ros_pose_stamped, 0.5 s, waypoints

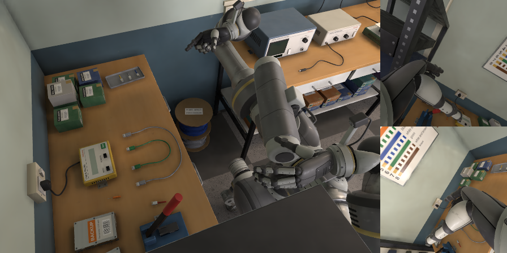R 409 -266 500, 73 67 -10, 62 -72 -31, 57, tips 13 -8 104, 13 86 105, 5 37 62, -9 34 56, -18 33 51. L 436 167 546, 54 -79 -30, -83 -55 -7, 81, tips 13 10 103, 18 -89 104, 3 -89 105, -11 -90 102, -24 -88 86. Camera 690 371 1004, -22 -57 -79, -93 36 1
right_pose: {position: {x: 0.4095, y: -0.2655, z: 0.5003}, orientation: {x: -0.726, y: -0.155, z: -0.578, w: 0.339}}
right_gripper: {position: 0.0570}
right_thumb: {thumb_x: 0.0128, thumb_y: -0.0084, thumb_z: 0.1039}
right_index: {index_x: 0.0130, index_y: 0.0859, index_z: 0.1049}
right_middle: {middle_x: 0.0050, middle_y: 0.0365, middle_z: 0.0625}
right_ring: {ring_x: -0.0086, ring_y: 0.0339, ring_z: 0.0561}
right_little: {little_x: -0.0176, little_y: 0.0326, little_z: 0.0506}
left_pose: {position: {x: 0.4361, y: 0.1669, z: 0.5463}, orientation: {x: 0.698, y: -0.401, z: 0.536, w: 0.254}}
left_gripper: {position: 0.0806}
left_thumb: {thumb_x: 0.0126, thumb_y: 0.0103, thumb_z: 0.1033}
left_index: {index_x: 0.0178, index_y: -0.0890, index_z: 0.1043}
left_middle: {middle_x: 0.0033, middle_y: -0.0895, middle_z: 0.1053}
left_ring: {ring_x: -0.0106, ring_y: -0.0901, ring_z: 0.1021}
left_little: {little_x: -0.0236, little_y: -0.0879, little_z: 0.0857}

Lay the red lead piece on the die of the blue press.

right_pose: {position: {x: 0.4526, y: -0.2422, z: 0.4657}, orientation: {x: -0.671, y: -0.191, z: -0.417, w: 0.583}}
right_gripper: {position: 0.0435}
right_thumb: {thumb_x: 0.0128, thumb_y: 0.0017, thumb_z: 0.1062}
right_index: {index_x: 0.0131, index_y: 0.0774, index_z: 0.1066}
right_middle: {middle_x: 0.0050, middle_y: 0.0365, middle_z: 0.0606}
right_ring: {ring_x: -0.0085, ring_y: 0.0336, ring_z: 0.0541}
right_little: {little_x: -0.0176, little_y: 0.0326, little_z: 0.0484}
left_pose: {position: {x: 0.4364, y: 0.1668, z: 0.5461}, orientation: {x: 0.698, y: -0.401, z: 0.536, w: 0.254}}
